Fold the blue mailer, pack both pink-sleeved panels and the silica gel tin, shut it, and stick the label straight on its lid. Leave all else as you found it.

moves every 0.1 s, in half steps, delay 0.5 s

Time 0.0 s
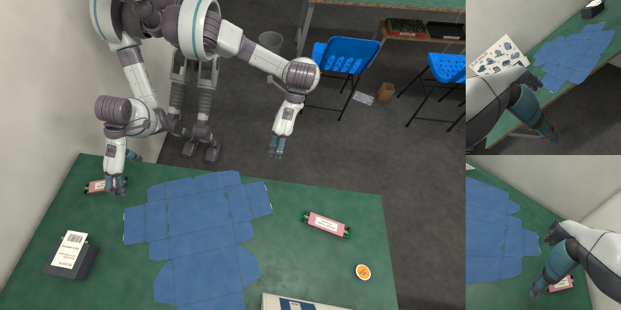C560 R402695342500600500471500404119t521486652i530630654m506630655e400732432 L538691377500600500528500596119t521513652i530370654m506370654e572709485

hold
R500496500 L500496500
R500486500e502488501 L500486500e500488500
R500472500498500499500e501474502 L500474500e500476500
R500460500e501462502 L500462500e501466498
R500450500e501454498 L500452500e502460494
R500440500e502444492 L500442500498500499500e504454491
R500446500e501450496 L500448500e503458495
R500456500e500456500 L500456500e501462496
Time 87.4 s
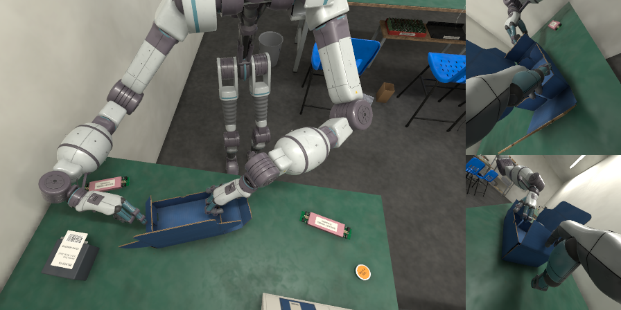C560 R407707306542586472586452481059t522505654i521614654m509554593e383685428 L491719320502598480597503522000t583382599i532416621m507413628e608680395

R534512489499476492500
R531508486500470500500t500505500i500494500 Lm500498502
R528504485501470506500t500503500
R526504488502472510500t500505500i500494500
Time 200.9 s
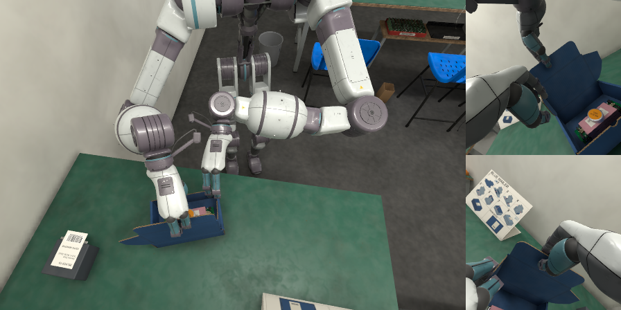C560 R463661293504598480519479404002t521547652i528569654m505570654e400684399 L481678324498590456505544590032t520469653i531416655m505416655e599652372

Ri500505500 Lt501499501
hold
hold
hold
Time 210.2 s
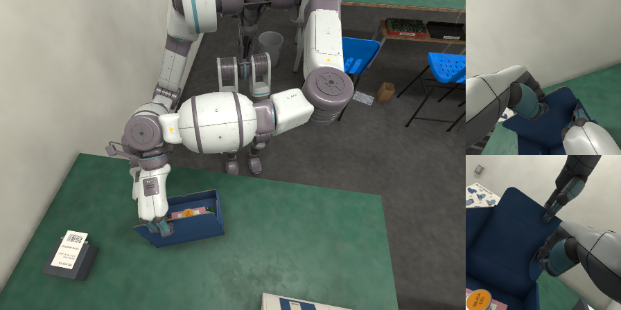C560 R437687299511574434512433427000t520549651i530564654m505564654e423715456 L450662292504598479482521596000t521450652i528433654m505433654e555615357

R477496532514470511500t500496501i499503501m500502501
R478500530514470511500
R477504528516470510500
R474508525516470510500e385408499
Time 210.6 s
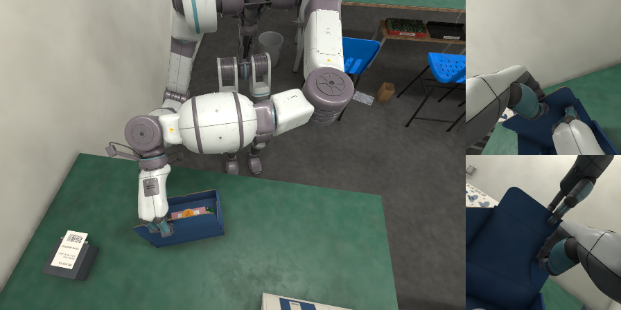C560 R440687296510571430512430430000t520552650i532562653m506561653e424715454 L450662291504598479482521596000t521450652i528433654m505433654e554615357

R471512522516470510500t502510496i499493497m500497498e403410494
R472516520516470510500t503522492i499485494m501493496e418416489
R471516518516470510500t504526489i498482492m501491495e433426484
R470518520518470510500t503518493i498488495m501494497
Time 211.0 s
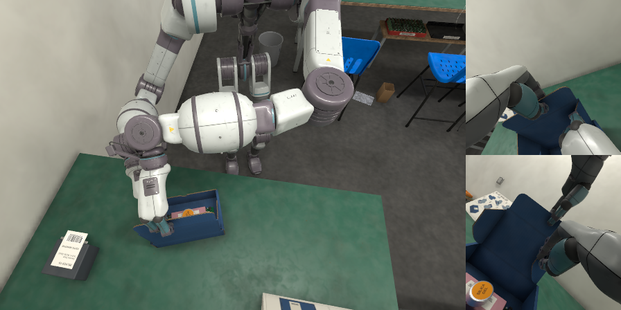C560 R436686303517578440533438429000t520550651i531564654m506563654e395700457 L450662292504598479482521596000t521450652i528433654m505433654e555615357

R471518518516470510500t502509497i497494498m500497499
R473520517516470510500t501501499i497500500m500499500
R474520516516470510500t500495501i499503501m499502501
R477522513516472510500t500495501
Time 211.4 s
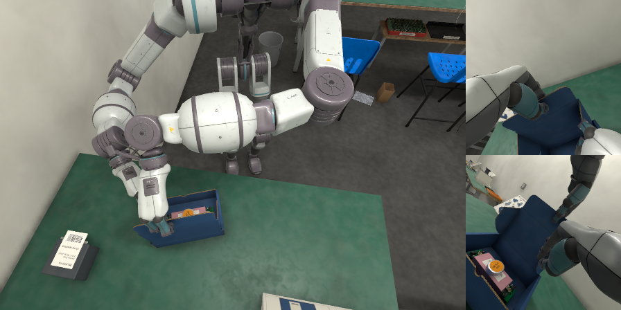C560 R431689309521585453553449432000t520552650i532563654m506562653e374682457 L450662292504598479482521596000t521450652i528433654m505433654e555615357

R482528508516472510500i500502501
R488532503516470510500
R494536501516470510500t502510497i499493497m501497498
R497538497516472510500t503521492i498485493m501493496
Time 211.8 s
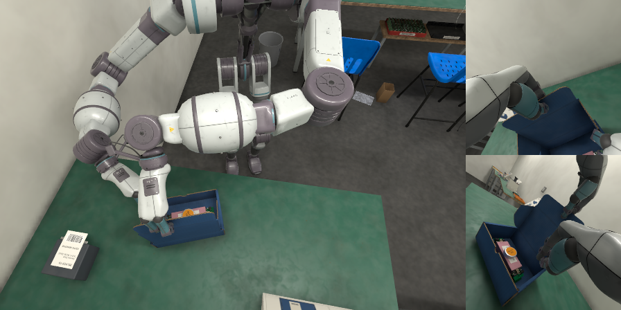C560 R424693315523592469572462442000t520553650i532563654m506562654e364669451 L450662292504598479482521596000t521450652i528433654m505433654e555615357

R498538496514474511500t504526489i498482491m501491495
R500530496508482507500t503517493i499488495m500494498
R499524498t502509497i497495498m500497499
R500520500503500501500t500497501i496504502m500499500
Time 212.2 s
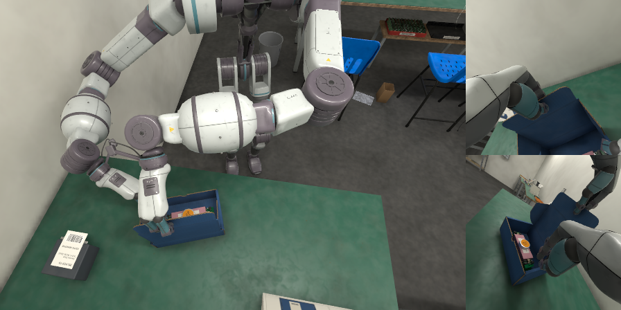C560 R421698317521596482584473454000t519549651i532565655m505564654e362665444 L450662292504598479482521596000t521450652i528433654m505433654e555615357

R499516498t500491503i498506503m500501501
R499516498t501491502i500505502
Rt501492502m500502501
Rt501498501i499498499m500500501
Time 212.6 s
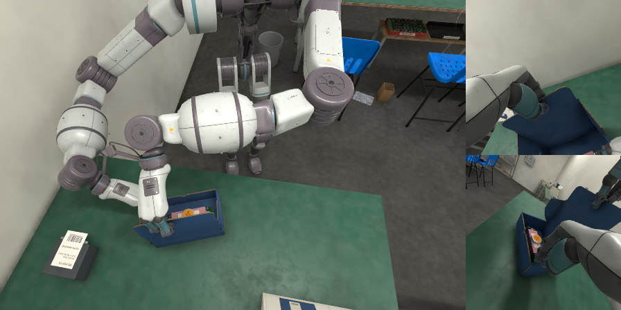C560 R420706317517598493593482468000t520558648i536557651m505563653e363663434 L450662291504598479482521596000t521450652i528433654m505433654e555615357

R497516499t502510497i498489495m500497499
Rt504520492i498482492m501493497 L501514497499498498500
Rt504521491i498482491 L501516502485498496500
Rm501493497 L500516509471500494500
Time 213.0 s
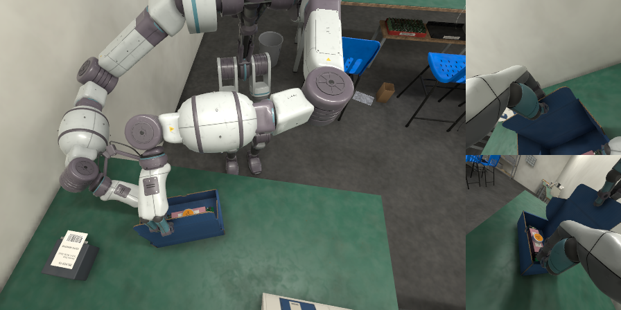C560 R421707318517598494593482468000t519555649i532563655m505563653e363663434 L450662292504598479482521596000t521450652i528433654m505433654e554615357

Rt503515493i494492496 L498516516465500492500e498516501
Rt503515493i494492496m501492497 L497516517465500492500t503475489e494534505
L496516520464498492500e491548509
Rt505515494i495488494m502492497 L496518520464498492500e489550509
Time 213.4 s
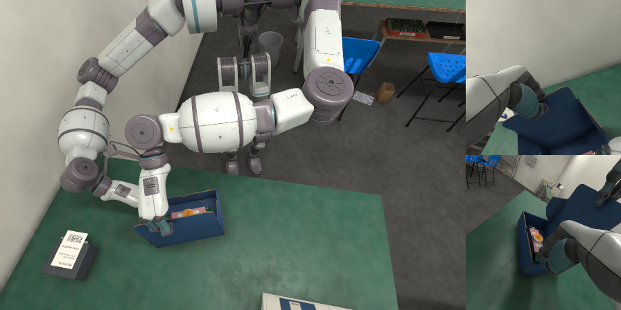C560 R421707318517598494593482468000t520557649i534562654m505562653e363663434 L450662292504598479481522596000t521450652i528433654m505433654e554615357

Rt505515494 L497520521464498492500e488552512
Rt504512495i497490495m502493498 L497522521461500491500e487554515
Rt501505497i496495498m501495498 L496528520461500491500e487556515
Rt500498500i496500500m500497500 L496532520464498492500e484560518
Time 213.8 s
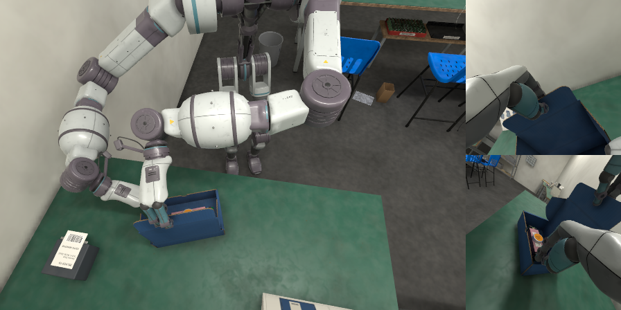C560 R421707318517598494593482468000t520562647i533558652m505563653e363663434 L449663295509588454484547587000t521450652i528432654m505432655e554621358

Rt499491502i497503502m499500501 L497538517465498492500t503477490i501520491m502515492e485562520
Rt499488503i499504502m499501502 L497544512468500493500t504474489i501519492m501513494e488560521
Ri500504502 L497548508478500495500e491556519
R495512498t499489503i501504502m500502502 L496544506490500498500t502480492i499514494m500510496e495548518
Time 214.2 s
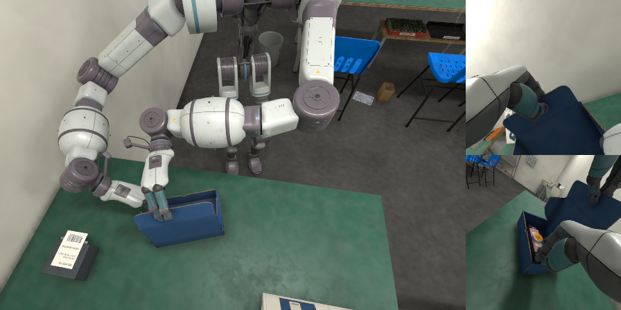C560 R421707317517598494593482468000t521563648i535557652m506563653e363663434 L448664299512574434486567573000t521449652i528432654m505432655e552628360

R468496501508498503500t499489502m499503502 L497538517t500493498i499505499m501503499e501550522
R442476498516496506500t498489502i502505501m499503502 L497534528503500501500t500499499i499500500m501500500e504556524
R437452478518494505500t498489502m499503502 L496534526504500500500i500499500m501499500e504560529
R447444460519494507500i503507502m499504502e517488426 L498536519507500501500i500501500m500501500e502560530
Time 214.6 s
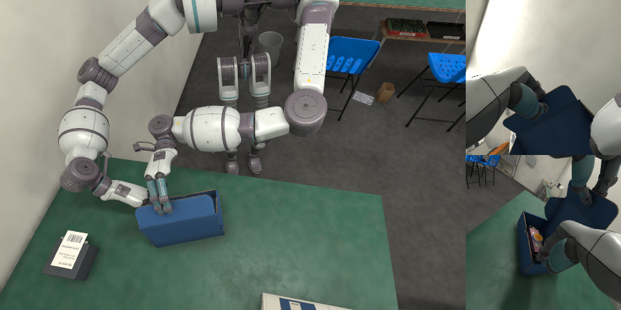C560 R421707318516598494593482468000t519560648i532560654m505563653e363663434 L448668304516552416490585551000t522448652i531432654m506431655e548643365

R468452444517494508500e543514410 L500536511507500501500i500502500e502554528
R488468435517494508500t501502500i501503501m500499499e548512402 L500536504507500501500t500498499i500501499m500502499e503550527
R498474428517494508500t503515496i499494497m501494497e550498396 L500536500509500500500e503546525
R509480423517494508500t505525491i498486493m502491495e560498391 L502536499510500502500t500499498i500499498m501502497e504538523
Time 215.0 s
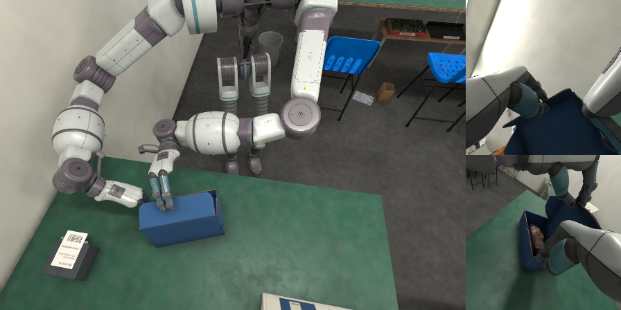C560 R414705318514599499594486469000t518558647i532559654m504562653e361660432 L447673309516551415490586550000t522451653i530431655m506431655e549650368

R520486418515494509500t505523491i498488493m502492496 L503532497508500503500t500496498i500502498m501508496e505532520
R527490413515494509500t503513496i498497498m502495498e580486385 L504528494508500503500t500499498i499500498m501507495e506530519
R529490410515494509500t502503499i499504501m501497499e587474382 L503526492510500502500t501502499i499498498m500506495e506528517
R543492415518494510500t500495502i499508504m501499500 L502524490t501506499i499493498m500504495e506526517
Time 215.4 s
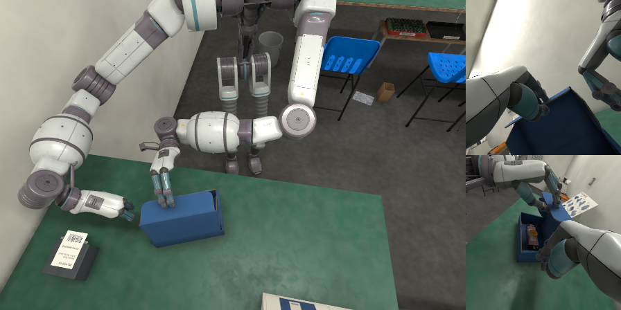C560 R406695309510599511596493472000t517549649i534562655m503566655e368659415 L446678313516553417490585552011t521456653i530426656m506423657e549661373

R561490426520492511500t500490503i499509504m500500501 L502516490507502501500i500492499m499499497e506522517
R581492450521492512500t500490503i500507503 L502508495507502501500t500506501i500494500m500497499e506522517
R595496481518492511500t500491502i501506502e556472448 L504504500i500499501m500498500e503522516
R597504506516492510500t500495501m500500499e529488476 Li500502502m500499501e501518513
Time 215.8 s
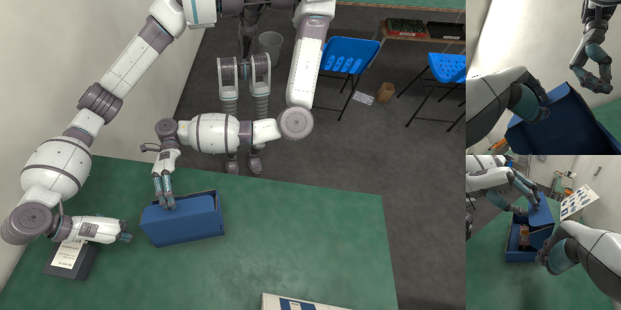C560 R409691293505597524597500476000t518560647i534554651m504564654e382657390 L446682313516556419489583555021t521461653i530422655m506417657e549667377

R591504520515494509500t501509497i499493497m501496497e516492486
R575508530513496505500t504521493i498486494m501493496e500502500 Li500504501m499500502
R548510538t505526490i497483492m501491495e473508519 Lm500500502
R524512533t503516494i498491495m501494497e467510524 Li501505499
